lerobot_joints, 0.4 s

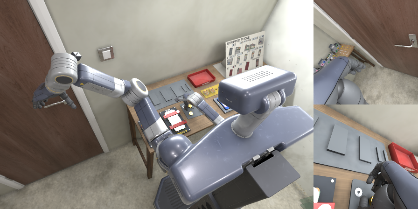R joints 25 15 -46 98 -16 -82 46, 497 -163 888, 0 0 -100, 91 -41 0, 16, tips 17 25 106, 17 69 107, 6 43 74, -9 40 66, -21 39 59. L joints 10 107 44 73 -73 -107 -26, 423 528 1367, 0 0 -100, -59 -80 0, 96, tips 15 12 123, 21 -106 124, 4 -106 125, -13 -107 122, -28 -104 102. Torso joints 658. Base. Camera -95 392 1919, 53 -29 -80, -44 -90 4
{"right_j1.pos": 24.6, "right_j2.pos": 14.7, "right_j3.pos": -46.1, "right_j4.pos": 98.2, "right_j5.pos": -15.8, "right_j6.pos": -82.3, "right_j7.pos": 46.0, "right_grip.pos": 16, "right_thumb_x.pos": 16.9, "right_thumb_y.pos": 25.4, "right_thumb_z.pos": 106.2, "right_index_x.pos": 17.3, "right_index_y.pos": 68.9, "right_index_z.pos": 107.3, "right_middle_x.pos": 6.1, "right_middle_y.pos": 43.3, "right_middle_z.pos": 73.9, "right_ring_x.pos": -9.5, "right_ring_y.pos": 39.9, "right_ring_z.pos": 66.2, "right_little_x.pos": -21.3, "right_little_y.pos": 39.3, "right_little_z.pos": 59.3, "left_j1.pos": 9.7, "left_j2.pos": 107.2, "left_j3.pos": 43.7, "left_j4.pos": 72.7, "left_j5.pos": -73.2, "left_j6.pos": -106.7, "left_j7.pos": -25.9, "left_grip.pos": 100, "left_thumb_x.pos": 15.1, "left_thumb_y.pos": 12.0, "left_thumb_z.pos": 123.1, "left_index_x.pos": 21.1, "left_index_y.pos": -105.7, "left_index_z.pos": 124.2, "left_middle_x.pos": 4.0, "left_middle_y.pos": -106.2, "left_middle_z.pos": 125.3, "left_ring_x.pos": -12.5, "left_ring_y.pos": -106.9, "left_ring_z.pos": 121.5, "left_little_x.pos": -28.1, "left_little_y.pos": -104.4, "left_little_z.pos": 102.2, "t1.pos": 657.6, "forward.pos": 0.0, "left.pos": 0.0, "turn_left.pos": 0.0}

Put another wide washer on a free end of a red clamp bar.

{"right_j1.pos": 24.5, "right_j2.pos": 14.7, "right_j3.pos": -46.1, "right_j4.pos": 97.7, "right_j5.pos": -15.8, "right_j6.pos": -82.1, "right_j7.pos": 46.2, "right_grip.pos": 16, "right_thumb_x.pos": 16.8, "right_thumb_y.pos": 25.4, "right_thumb_z.pos": 106.2, "right_index_x.pos": 17.3, "right_index_y.pos": 68.9, "right_index_z.pos": 107.2, "right_middle_x.pos": 6.2, "right_middle_y.pos": 43.3, "right_middle_z.pos": 73.3, "right_ring_x.pos": -9.5, "right_ring_y.pos": 40.0, "right_ring_z.pos": 66.3, "right_little_x.pos": -20.8, "right_little_y.pos": 39.6, "right_little_z.pos": 59.5, "left_j1.pos": 9.7, "left_j2.pos": 107.2, "left_j3.pos": 43.7, "left_j4.pos": 72.7, "left_j5.pos": -73.2, "left_j6.pos": -106.7, "left_j7.pos": -25.9, "left_grip.pos": 100, "left_thumb_x.pos": 15.1, "left_thumb_y.pos": 12.0, "left_thumb_z.pos": 123.1, "left_index_x.pos": 21.1, "left_index_y.pos": -105.7, "left_index_z.pos": 124.2, "left_middle_x.pos": 4.0, "left_middle_y.pos": -106.2, "left_middle_z.pos": 125.3, "left_ring_x.pos": -12.5, "left_ring_y.pos": -106.9, "left_ring_z.pos": 121.5, "left_little_x.pos": -28.1, "left_little_y.pos": -104.4, "left_little_z.pos": 102.2, "t1.pos": 657.5, "forward.pos": -0.1, "left.pos": 0.0, "turn_left.pos": 0.0}
